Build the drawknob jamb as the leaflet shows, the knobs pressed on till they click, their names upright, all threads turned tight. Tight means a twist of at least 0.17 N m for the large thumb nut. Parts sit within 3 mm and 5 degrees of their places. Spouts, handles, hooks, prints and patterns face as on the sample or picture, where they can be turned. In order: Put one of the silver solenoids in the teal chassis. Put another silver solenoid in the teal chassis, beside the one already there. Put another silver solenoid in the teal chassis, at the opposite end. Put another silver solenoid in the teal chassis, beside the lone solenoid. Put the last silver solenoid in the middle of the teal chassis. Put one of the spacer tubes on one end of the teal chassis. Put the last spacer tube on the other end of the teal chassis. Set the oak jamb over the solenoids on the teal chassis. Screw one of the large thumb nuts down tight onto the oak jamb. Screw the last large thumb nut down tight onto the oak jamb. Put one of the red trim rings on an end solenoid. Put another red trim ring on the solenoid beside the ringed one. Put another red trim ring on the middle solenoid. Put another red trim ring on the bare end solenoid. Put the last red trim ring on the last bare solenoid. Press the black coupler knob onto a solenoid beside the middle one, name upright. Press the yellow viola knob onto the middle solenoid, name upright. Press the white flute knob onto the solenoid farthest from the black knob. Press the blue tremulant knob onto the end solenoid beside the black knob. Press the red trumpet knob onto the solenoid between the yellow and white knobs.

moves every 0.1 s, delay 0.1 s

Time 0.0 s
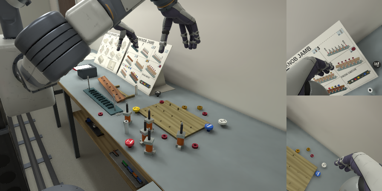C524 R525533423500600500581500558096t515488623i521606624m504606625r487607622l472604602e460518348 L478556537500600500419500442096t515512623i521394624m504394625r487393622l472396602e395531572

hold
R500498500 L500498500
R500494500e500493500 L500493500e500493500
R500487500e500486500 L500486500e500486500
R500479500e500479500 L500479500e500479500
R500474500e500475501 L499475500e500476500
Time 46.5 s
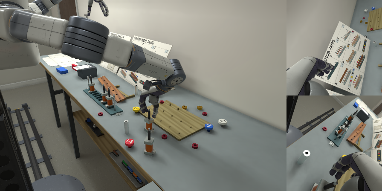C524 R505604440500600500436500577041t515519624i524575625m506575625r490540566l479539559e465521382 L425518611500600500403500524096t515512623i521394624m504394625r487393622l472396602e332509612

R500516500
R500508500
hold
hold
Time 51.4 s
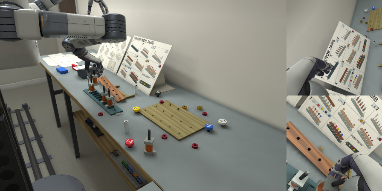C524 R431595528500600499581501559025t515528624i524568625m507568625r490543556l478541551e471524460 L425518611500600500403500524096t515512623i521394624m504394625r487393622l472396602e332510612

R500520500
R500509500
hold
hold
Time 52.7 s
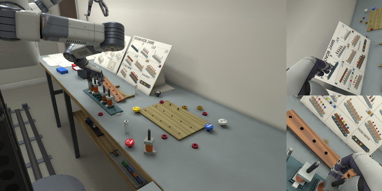C524 R431606527501600498581501558025t515528624i524568625m507568625r490543556l478541551e469531461 L425518611500600500403500524096t515512623i521394624m504394625r487393622l472396602e332509612

R500505500t502515496i499494499m499491497l500501500
R500504500
R500504500
R500504500
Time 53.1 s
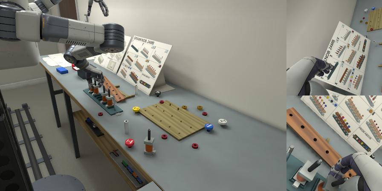C524 R431608527501600498581501558025t516528624i524568625m506567625r490543556l478542551e469532461 L425518611500600500403500524096t515512623i521394624m504394625r487393622l472396602e332509612

hold
hold
hold
R500501500t500508498i500497499m500496498
R499501500499499499500t499500500i500499500m500499500
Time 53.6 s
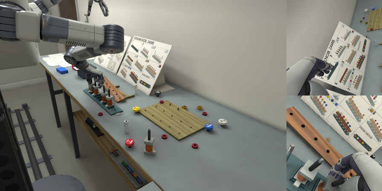C524 R431609527501600498581501558025t516528624i524568625m506567625r490543556l478542551e468533461 L425518611500600500403500524096t515512623i521394624m504394625r487393622l472396602e332509612

Rt500498500i500502500m500502500
R500501500500499500500t500496500i500504500m500504500
Rt500493500i500507500m500507500r500499502l500499501
Rt500493500r500497503l501498505
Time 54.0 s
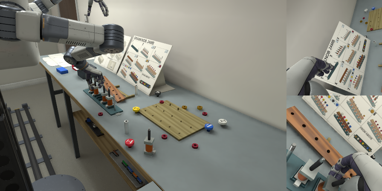C524 R430609527502600497581500559030t515525624i524570625m506570625r490543556l478542551e468533462 L425518611500600500403500524096t515512623i521394624m504394625r487393622l472396602e332509612

Ri500503500r500498506l500499503
R500498500t500498500m500501500r500499504l501498505
R500490500r500500503l501499504
R500479499r500500502e503484501
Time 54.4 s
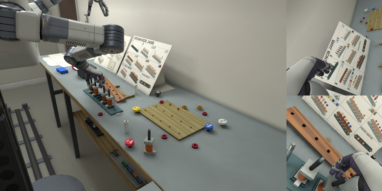C524 R431609527501600498581500559041t515519624i524575625m506575626r490540561l478540555e468533461 L425518611500600500403500524096t515512623i521394624m504394625r487393622l472396602e332509612

R503466495r500500502
R507460489500498500500r500500502l500500502
R514462477500492500500r500500502
R520472467500486500500r500500502e519469450
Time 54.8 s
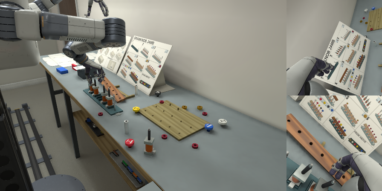C524 R432598525501600498580500560042t515519624i524575625m506575626r490540564l479539559e471525459 L425518611500600500403500524096t515512623i521394624m504394625r487393622l472396602e332509612

R524482461500482500500r500500502e518469438
R524488461500480500500
R523492463500480501500
R523494463499480501500
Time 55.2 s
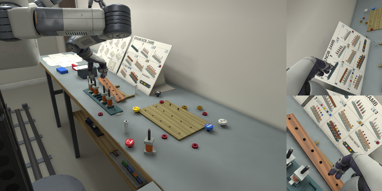C524 R440590512502600498566500575042t515519624i524575625m506575626r490540566l479539560e477514437 L425518611500600500403500524096t515512623i521394624m504394625r487393622l472396602e332510612

R523496463500480500500e495480428
R523497462500480500500e489479430
R523498462500480501500e483482434
R523498462499480501500e479489435
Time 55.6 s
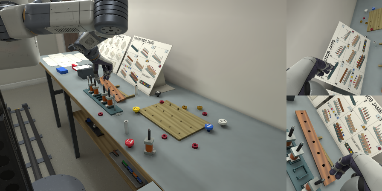C524 R448588498502600499543500590042t515519624i524575625m506575626r490540566l479539560e476506409 L425518611500600500403500524096t515512623i521394624m504394625r487393622l472396602e332509612

R523498462500479500500e475493439
R523498463500480500500e474495447
R522498465500481500500e475493457
R520498468500482500500e479490469
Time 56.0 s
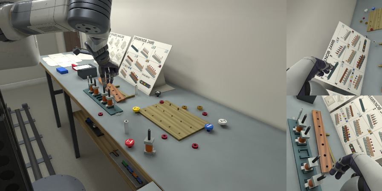C524 R457587483502600499517501598042t515519624i524575625m506575626r490540566l479539560e466503386 L425518611500600500403500524096t515512623i521394624m504394625r487393622l472396602e332509612

R519499471500483500500e481497473
R520498470500483500500e480509472
R519499469499482501500e480521471
R520498466500481501500e480524474
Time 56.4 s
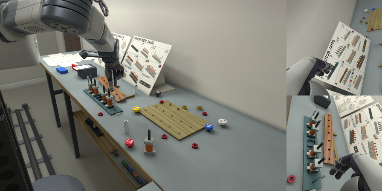C524 R465587471502600500495500600042t515519624i524575625m506575626r490540566l479539560e458503373 L425518611500600500403500524096t515512623i521394624m504394625r487393622l472396602e332510612

R521499464500480501500e483522479
R523498463500479500500e486517484
R523498463499479500500e491507491
R523498463500479500500
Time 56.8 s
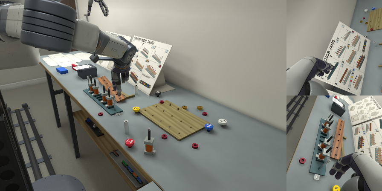C524 R473586457501600500470500595042t515519624i524575625m506575626r490540566l479539560e451511365 L425518611500600500403500524096t515512623i521394624m504394625r487393622l472396602e332509612

R523497463500479500500
R523498463500479500500
R523498463499479500500
R524498463499479500500
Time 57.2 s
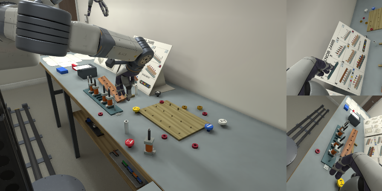C524 R481585442501600501445500584042t515519624i524575625m506575626r490540566l479539560e449512363 L425518611500600500403500524096t515512623i521394624m504394625r487393622l472396602e332510612

R524498463499479500500
R524500462499480500500
R524500462499480500500e510495511
R523502463499480500500
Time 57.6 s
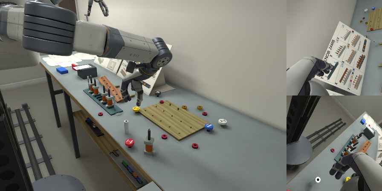C524 R490584428500600501425500566042t515519624i524575625m506575626r490540566l479539560e452512366 L425518611500600500403500524096t515512623i521394624m504394625r487393622l472396602e332510612

R523504463499479500500
R523509463499481500500
R523513464499483500500
R518520473499489499500
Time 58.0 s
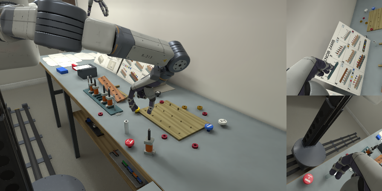C524 R499585413500600501410499544042t515519624i524575625m506575626r490540566l479539560e456511370 L425518611500600500403500524096t515512623i521394624m504394625r487393622l472396602e332510612

R511524484499494499500
R504518493
R501508498499499500500
hold
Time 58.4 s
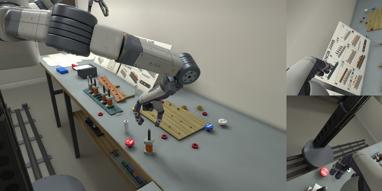C524 R504593405500600500406500534042t515519624i524575625m506575626r490540566l479539560e460514374 L425518611500600500403500524096t515512623i521394624m504394625r487393622l472396602e332510612

hold
hold
R501507500
R501515500
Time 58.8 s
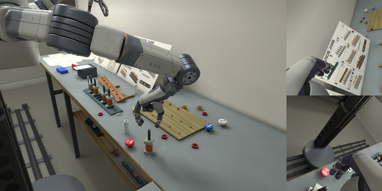C524 R504593405500600500406500533042t515519624i524575625m506575626r490540566l479539560e460514375 L425518611500600500403500524096t515512623i521394624m504394625r487393622l472396602e332510612

R501524501e505506508
R500529501e507509510
R500531500e507509511
R500529500
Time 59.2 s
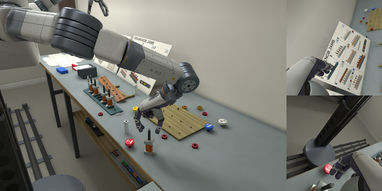C524 R504601405500600500406500534042t515519624i524575625m506575626r490540566l479539560e462517377 L425518611500600500403500524096t515512623i521394624m504394625r487393622l472396602e332509612

R500523500
R500516500
R500508500
R500503500
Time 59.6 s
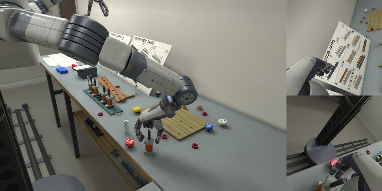C524 R504610405500600500406500533042t515519624i524575625m506575626r490540566l479539560e464521381 L425518611500600500403500524096t515512623i521394624m504394625r487393622l472396602e332509612

hold
hold
R500500500500499500500t500511500i500488500m500488500
Rt500504500i500498500m500498499l500500499
Rt500503500i500497500m500496500l501500500
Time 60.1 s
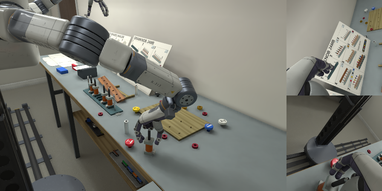C524 R504611405500600500406500533038t515520624i524573625m506573626r490540566l479539560e464521381 L425518611500600500403500524096t515512623i521394624m504394625r487393622l472396602e332509612

Rt500503500i500495500m500495500
Ri500495500m500495500
Ri500494500m500494500
Ri499498499m500498499
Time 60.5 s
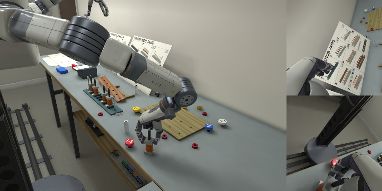C524 R504611405500600500406500533027t515525625i524567626m506567626r490540566l479539560e464521381 L425518611500600500403500524096t515512623i521394624m504394625r487393622l472396602e332509612

Rt501510498i499496499m500496498r500500498l500500498
Rt501516496i499493498m500493497r500500497
Rt501517495l500500497
Rt501517495i499491497m500491497r500500497
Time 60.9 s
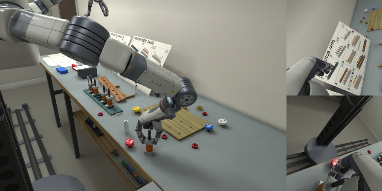C524 R504611405500600500406500533025t515526624i524566626m506566625r490540564l479539558e464521381 L425518611500600500403500524096t515512623i521394624m504394625r487393622l472396602e332509612

R500496500i499491498r500500497l501500497
R500489500t501516496r500500497
R498478503r500500497l500500498
R495468508500501499500r500500497l500500498
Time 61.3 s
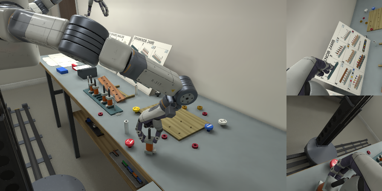C524 R504609405500600500405500533025t515526624i524566626m507566625r490540561l480539555e464521381 L425518611500600500403500524096t515512623i521394624m504394625r487393622l472396602e332509612

R489463517500506500500
R484465526500513500500r500501497l500501498e487484480
R480470533500518500500e485488481
R479477535500521500500e484492482
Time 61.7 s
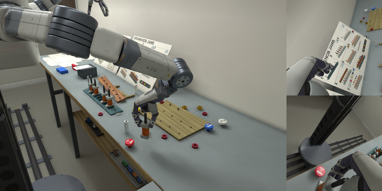C524 R500596413501600500410501543025t515526624i524566626m507566625r491541558l479540553e460515374 L425518611500600500403500524096t515512623i521394624m504394625r487393622l472396602e332509612

R478482535500521501500m499492497r499501499l500501499e486494485
R478486535501521501500
R478488537501521500500
R478490536501522500500t502517495r500502499l500501499
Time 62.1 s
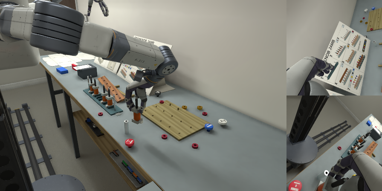C524 R491589427500600500425500566025t515526624i524566626m506566625r490542557l478541552e454512368 L425518611500600500403500524096t515512623i521394624m504394625r487393622l472396602e332509612

R478490537500522500500
R477490537500522500500
R477491537501521500500
R477491536501521500500
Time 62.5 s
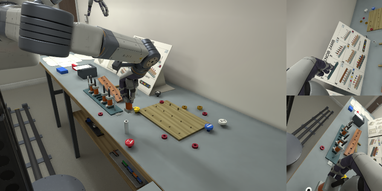C524 R483586441500600499447501585025t515526624i524566626m506566625r490543556l478542551e450512364 L425518611500600500403500524096t515512623i521394624m504394625r487393622l472396602e332509612

R478491536501521500500e497496499
R478491537500522500500e501494501
R478491536500522500500e503494503
R477491537500522500500e507494507
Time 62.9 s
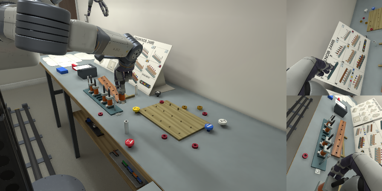C524 R474582457500600499476501597025t515526624i524566626m506566625r490543556l478542551e450511364 L425518611500600500403500524096t515512623i521394624m504394625r487393622l472396602e332510612

R478491537501521500500e511491511
R477490537501521500500
R477491537500522501500
R477491537500522500500
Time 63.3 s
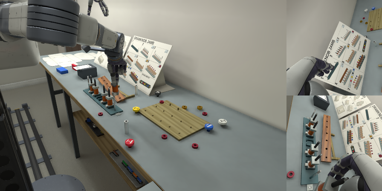C524 R466579469500600499500501600025t515526624i524566626m506566625r490543556l478542551e453508367 L425518611500600500403500524096t515512623i521394624m504394625r487393622l472396602e332509612

R478491537500522500500
R478491537501522500500
R478490537501522500500
R478491537501522500500
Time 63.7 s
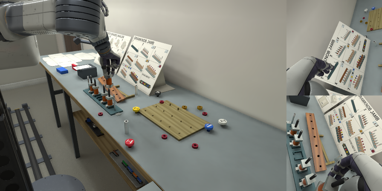C524 R458576484500600499528501596025t515526624i524566626m506566625r490543556l478542551e463505379 L425518611500600500403500524096t515512623i521394624m504394625r487393622l472396602e332509612

R478492538501522500500e528497562
R478494538501522500500
R478497538500522500500
R477501538500522500500
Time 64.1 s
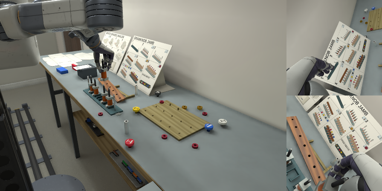C524 R449573498500600500554500584025t515526624i524566626m506566625r490543556l478542551e474505402 L425518611500600500403500524096t515512623i521394624m504394625r487393622l472396602e332509612

R478508537500522500500e507510581
R479516535500521500500e501515576
R483530528500518500500e496524564
R488544518500513500500e494534544 Le500499500
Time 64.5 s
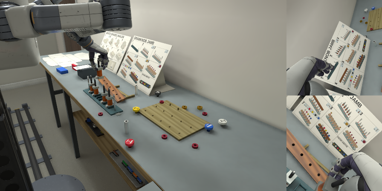C524 R441578512500600500576500565025t515526624i524566626m506566625r490543556l478542551e478509433 L425518611500600500403500524096t515512623i521394624m504394625r487393622l472396602e332510612

R494553508500507500500e494539525
R498554502e495536512
R500545499e496529504
R500533499e496520503
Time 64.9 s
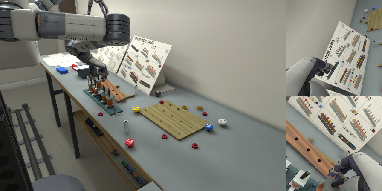C524 R439597516500600500581500558025t515526624i524566626m506566625r490543556l478542551e476522445 L425518611500600500403500524096t515512623i521394624m504394625r487393622l472396602e332510612

R499521500e498513501
R499510500e498506502
hold
hold
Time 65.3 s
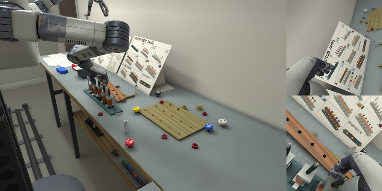C524 R439605516500600500581500558025t515526624i524566626m506566625r490543556l478542551e475528446 L425518611500600500403500524096t515512623i521394624m504394625r487393622l472396602e332510612

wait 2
R501500500501500500500
R502502500502500500500
R502504499502500501500
R501505499
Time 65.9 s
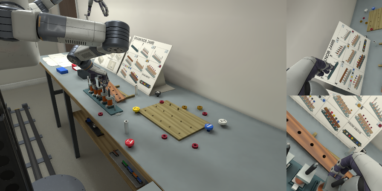C524 R439606516500600502581499558025t515526624i524566626m506566625r490543556l478542551e475529445 L425518611500600500403500524096t515512623i521394624m504394625r487393622l472396602e332510612

R501505499
R500504500
R500504501
R500505501
